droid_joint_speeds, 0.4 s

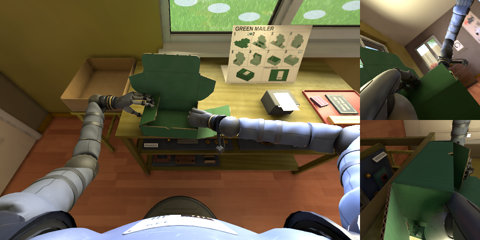R joints 60 46 -95 111 5 -29 4, 535 -74 28, 76 -2 -65, 4 100 1, 0, tips 13 37 124, 21 50 125, 4 50 124, -13 49 121, -28 49 110. L joints 32 15 3 56 103 -103 -89, 535 154 80, -3 -81 -58, 3 58 -82, 88, tips 15 5 124, 21 -99 125, 4 -98 125, -12 -98 122, -28 -98 106. Torso joints 604. Base. Head 0 54. Camera 120 1 586, 58 0 -81, 0 -100 0

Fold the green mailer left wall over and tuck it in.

[0.00, 0.00, 0.00, 0.00, 0.00, 0.00, 0.00, 1.00, 0.000, 0.000, 0.000, 0.000, 0.000, 0.000, 0.000, 0.000, 0.000, 0.000, 0.000, 0.000, 0.000, 0.000, 0.000, 0.02, 0.00, -0.02, -0.03, -0.01, -0.01, 0.01, 0.08, 0.000, 0.000, 0.000, 0.000, 0.000, 0.000, -0.003, -0.001, 0.002, 0.000, 0.000, 0.000, 0.000, 0.000, 0.000, 0.000, 0.000, 0.000, 0.000, 0.00, 0.00]
